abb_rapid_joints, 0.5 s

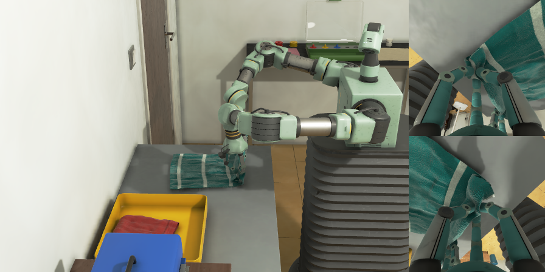R joints 104 21 -117 97 -96 81 44, 483 -88 859, -9 1 -100, -100 -1 9, 6, tips 0 -11 146, 9 6 147, -11 5 147. L joints 98 21 -108 92 -104 92 41, 490 73 859, -12 -1 -99, 99 -1 -12, 8, tips 0 7 146, 10 -8 146, -14 -9 147. Torso joints 300. Base. Camera 445 1838 1891, 9 -89 -45, -100 -8 -2
T_ROB_R: MoveAbsJ [104.1,21.3,-116.7,96.6,-96.3,81.5,44.0], vmax, fine, tool0;
T_ROB_R: g_MoveTo 6.0;
T_ROB_R: Set_thumb [0.0,-11.1,145.8];
T_ROB_R: Set_index [8.6,5.8,146.8];
T_ROB_R: Set_middle [-10.6,4.8,146.8];
T_ROB_L: MoveAbsJ [97.9,20.5,-107.5,92.2,-103.8,91.8,40.6], vmax, fine, tool0;
T_ROB_L: g_MoveTo 8.4;
T_ROB_L: Set_thumb [0.0,7.2,145.7];
T_ROB_L: Set_index [10.1,-8.0,146.5];
T_ROB_L: Set_middle [-14.1,-8.7,147.1];
Set_torso [300.3];
Set_base [0.0,0.0,0.0];

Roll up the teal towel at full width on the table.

T_ROB_R: MoveAbsJ [104.0,21.8,-116.9,96.3,-94.6,83.4,42.3], vmax, fine, tool0;
T_ROB_R: g_MoveTo 34.1;
T_ROB_R: Set_thumb [0.0,17.3,126.6];
T_ROB_R: Set_index [-24.9,-14.3,114.2];
T_ROB_R: Set_middle [26.0,-14.4,114.5];
T_ROB_L: MoveAbsJ [98.0,21.1,-107.9,93.4,-103.5,92.8,40.9], vmax, fine, tool0;
T_ROB_L: g_MoveTo 31.6;
T_ROB_L: Set_thumb [0.0,-20.4,125.8];
T_ROB_L: Set_index [-22.7,13.0,116.5];
T_ROB_L: Set_middle [21.5,12.2,117.0];
